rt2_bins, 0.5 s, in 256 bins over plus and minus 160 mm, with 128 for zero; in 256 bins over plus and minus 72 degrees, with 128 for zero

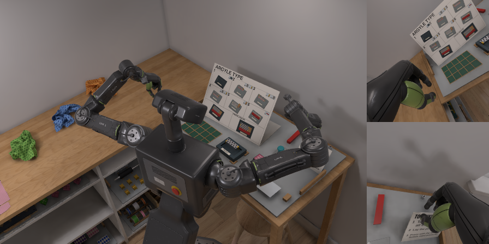R 611 -288 170, 7 6 -100, 76 -64 1, 4, tips 16 33 123, 16 60 124, 6 44 73, -10 40 65, -22 39 59. L 342 395 316, 0 -1 -100, -96 26 -1, 5, tips 15 -32 124, 16 -62 126, 6 -43 74, -10 -40 66, -21 -39 60. Base. Camera -663 -673 1438, 55 50 -67, 59 -80 -11

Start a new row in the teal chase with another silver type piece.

0 172 68 75 135 124 122 234 127 125 130 127 133 130 128 129 128 128 128 128 128 128 128 128 128 128 128 128 128 242 128 128 128 128 128 128 128 128 128 128 128 128 128 128 128 128 128 128
